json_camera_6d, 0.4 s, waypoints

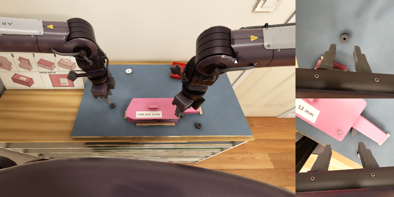R 138 43 518, 0 53 85, 78 -53 33, 52. L -169 -6 578, 1 54 84, 0 -84 54, 34. Base. Camera 585, 0 -54 -84
{"right": {"position": [0.138, 0.043, 0.518], "rotation": [-0.625, -0.660, 0.417, 0.780, -0.531, 0.330], "gripper": 0.052}, "left": {"position": [-0.169, -0.006, 0.578], "rotation": [-1.000, 0.006, 0.003, -0.003, -0.843, 0.538], "gripper": 0.034}, "base": [0.000, 0.000, 0.000]}

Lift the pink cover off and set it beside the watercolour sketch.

{"right": {"position": [0.046, 0.016, 0.535], "rotation": [-0.144, -0.838, 0.526, 0.990, -0.124, 0.074], "gripper": 0.052}, "left": {"position": [-0.170, -0.006, 0.579], "rotation": [-1.000, 0.009, 0.000, -0.008, -0.843, 0.539], "gripper": 0.034}, "base": [0.000, 0.000, 0.000]}
